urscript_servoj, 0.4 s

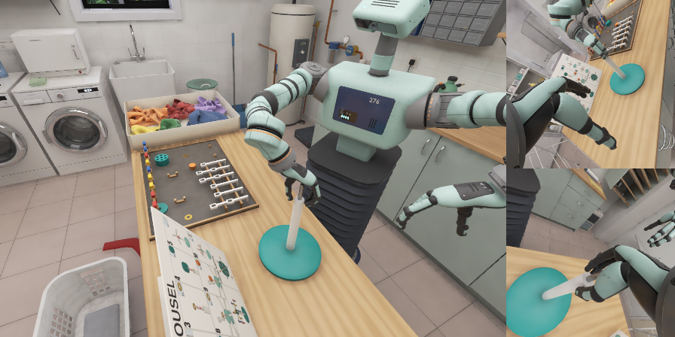R joints 87 18 -50 49 140 -109 -33, 522 40 224, 0 0 -100, -43 90 0, 31, tips 12 18 104, 18 61 106, 4 61 105. L joints -65 138 73 79 163 -72 -31, 502 295 309, 1 1 -100, -47 88 0, 81, tips 13 10 103, 18 -89 104, 3 -90 105. Torso joints 312. Base. Camera 935 231 647, -61 -51 -60, -66 75 2
servoj([1.5236, 0.3223, -0.8781, 0.8609, 2.4494, -1.8962, -0.5705]) # right
rq_move(158) # right
set_thumb([0.012, 0.018, 0.104]) # right
set_index([0.018, 0.061, 0.106]) # right
set_middle([0.004, 0.061, 0.105]) # right
servoj([-1.1432, 2.4057, 1.2677, 1.3719, 2.8534, -1.2564, -0.5385]) # left
rq_move(0) # left
set_thumb([0.013, 0.010, 0.103]) # left
set_index([0.018, -0.089, 0.104]) # left
set_middle([0.003, -0.090, 0.105]) # left
set_torso([0.312])
set_base([0.000, 0.000, 0.0000])

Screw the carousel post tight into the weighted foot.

servoj([1.5266, 0.3169, -0.8787, 0.8484, 2.4441, -1.8914, -0.5705]) # right
rq_move(192) # right
set_thumb([0.012, 0.023, 0.104]) # right
set_index([0.018, 0.054, 0.106]) # right
set_middle([0.004, 0.056, 0.105]) # right
servoj([-1.1442, 2.4056, 1.2679, 1.3706, 2.8544, -1.2572, -0.5398]) # left
set_base([0.000, 0.000, -0.0002])
